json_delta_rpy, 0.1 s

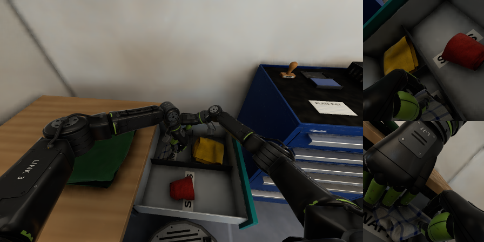R 578 -38 732, 8 43 -90, 16 88 44, 0, tips 15 43 122, 19 58 126, 4 57 125, -13 51 122, -28 52 109. L 468 -7 736, 7 42 -90, 16 89 43, 0, tips 17 -46 122, 22 -60 125, 4 -60 125, -12 -55 122, -28 -57 109. Base. Head -6 46. Camera 104 -9 1303, 69 -7 -72, -10 -100 0

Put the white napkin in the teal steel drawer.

{"right": {"position": {"x": -0.9, "y": -4.5, "z": -2.2}, "rotation": {"roll": -0.6, "pitch": 0.2, "yaw": -0.2}}, "left": {"position": {"x": -0.2, "y": -4.2, "z": -1.6}, "rotation": {"roll": -0.2, "pitch": 0.1, "yaw": -0.4}}}
